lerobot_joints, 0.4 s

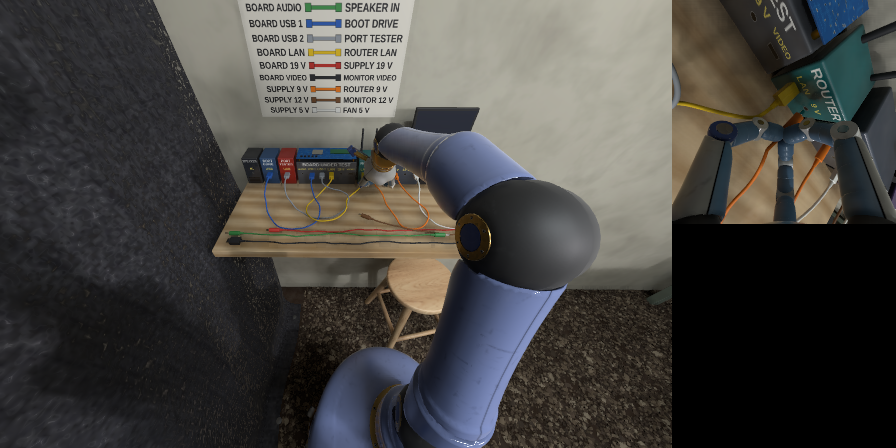R joints 13 11 20 96 -15 36 77, 633 28 43, 62 -2 -78, 36 -88 31, 1, tips 0 -8 132, 6 4 129, -7 7 133. Torso joints 261. Base. Head 0 44. Camera 22 151 439, 72 0 -69, 0 -100 0
{"j1.pos": 12.7, "j2.pos": 11.0, "j3.pos": 20.2, "j4.pos": 96.0, "j5.pos": -15.1, "j6.pos": 36.0, "j7.pos": 77.0, "grip.pos": 1, "thumb_x.pos": 0.0, "thumb_y.pos": -8.4, "thumb_z.pos": 132.4, "index_x.pos": 6.1, "index_y.pos": 3.6, "index_z.pos": 129.4, "middle_x.pos": -7.5, "middle_y.pos": 6.6, "middle_z.pos": 133.0, "t1.pos": 261.0, "forward.pos": 0.0, "left.pos": 0.0, "turn_left.pos": 0.0, "pan.pos": -0.1, "tilt.pos": 43.9}

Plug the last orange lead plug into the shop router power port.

{"j1.pos": 12.1, "j2.pos": 13.1, "j3.pos": 19.9, "j4.pos": 93.5, "j5.pos": -15.9, "j6.pos": 36.6, "j7.pos": 77.3, "grip.pos": 0, "thumb_x.pos": 0.0, "thumb_y.pos": -0.8, "thumb_z.pos": 127.1, "index_x.pos": 1.3, "index_y.pos": 0.6, "index_z.pos": 126.0, "middle_x.pos": 2.5, "middle_y.pos": -1.4, "middle_z.pos": 124.7, "t1.pos": 261.0, "forward.pos": 0.0, "left.pos": 0.0, "turn_left.pos": 0.0, "pan.pos": -0.1, "tilt.pos": 43.9}
